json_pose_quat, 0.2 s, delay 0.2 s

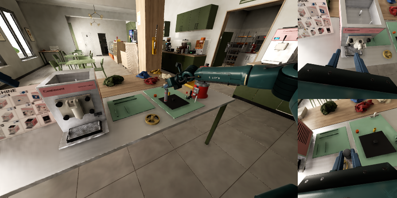R 694 -265 272, 76 20 -61, 26 -97 0, 22. L 511 380 412, 64 0 -77, 0 -100 0, 43. Base. Camera 118 -19 531, 85 -18 -50, -20 -98 0
{"right": {"position": [0.694, -0.265, 0.272], "rotation": [0.056, -0.890, -0.118, -0.436], "gripper": 0.022}, "left": {"position": [0.511, 0.380, 0.412], "rotation": [0.002, -0.940, 0.002, -0.340], "gripper": 0.043}, "base": [0.000, 0.000, 0.000]}

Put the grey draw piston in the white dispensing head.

{"right": {"position": [0.688, -0.168, 0.337], "rotation": [0.057, -0.891, -0.118, -0.436], "gripper": 0.000}, "left": {"position": [0.510, 0.380, 0.412]}}
